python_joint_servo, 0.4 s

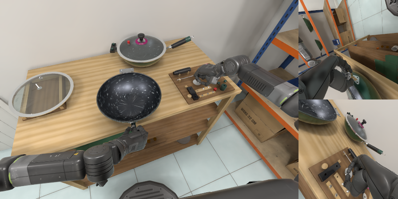R joints 46 56 -53 79 73 -45 -19, 555 -376 72, 9 -9 -99, 86 50 3, 0, tips 18 36 106, 20 54 108, 6 43 68, -10 42 61, -22 40 55. L joints 45 36 -92 132 -3 -61 -24, 336 0 90, 87 -1 -49, 19 93 31, 18, tips 14 -28 124, 24 -59 125, 5 -63 125, -10 -43 56, -22 -42 51. Torso joints 386. Base. Head -10 52. Camera 66 -15 631, 60 -11 -79, -17 -98 0
right.servo_j([0.808, 0.982, -0.920, 1.374, 1.270, -0.792, -0.328])
right.gripper.move(0.000)
right.move_thumb(0.018, 0.036, 0.106)
right.move_index(0.020, 0.054, 0.108)
right.move_middle(0.006, 0.043, 0.068)
right.move_ring(-0.010, 0.042, 0.061)
right.move_little(-0.022, 0.040, 0.055)
left.servo_j([0.779, 0.628, -1.608, 2.296, -0.058, -1.058, -0.424])
left.gripper.move(0.018)
left.move_thumb(0.014, -0.028, 0.124)
left.move_index(0.024, -0.059, 0.125)
left.move_middle(0.005, -0.063, 0.125)
left.move_ring(-0.010, -0.043, 0.056)
left.move_little(-0.022, -0.042, 0.051)
torso.move(0.386)
base.move(0.000, 0.000, 0.000)
head.move(-0.174, 0.909)

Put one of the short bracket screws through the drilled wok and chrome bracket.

right.servo_j([0.891, 0.975, -0.903, 1.430, 1.330, -0.983, -0.223])
right.move_thumb(0.017, 0.038, 0.106)
right.move_index(0.020, 0.051, 0.107)
right.move_ring(-0.010, 0.042, 0.060)
left.servo_j([0.779, 0.629, -1.608, 2.296, -0.058, -1.057, -0.424])
left.gripper.move(0.003)
left.move_thumb(0.014, -0.050, 0.117)
left.move_index(0.023, -0.054, 0.124)
left.move_middle(0.005, -0.046, 0.117)
